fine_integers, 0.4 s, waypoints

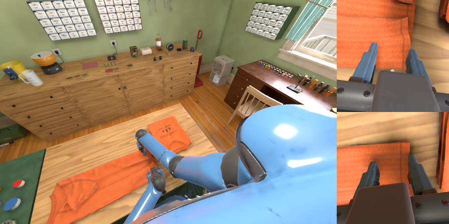R 524 -80 48, 5 0 -100, -7 -100 0, 51. L 348 -66 51, 54 -4 -84, -7 -100 0, 50. Base. Head -29 49. Camera 73 -36 935, 59 -32 -74, -48 -88 -1
52358,-8026,4773,-31370,1128,-746,5101,34796,-6641,5140,29921,-1108,8854,5029,0,0,0,-5004,8489

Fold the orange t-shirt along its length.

52418,-7692,2121,-31363,1128,-770,5101,35096,-6907,2515,29909,-1106,8848,5029,12,-10,0,-5006,8492
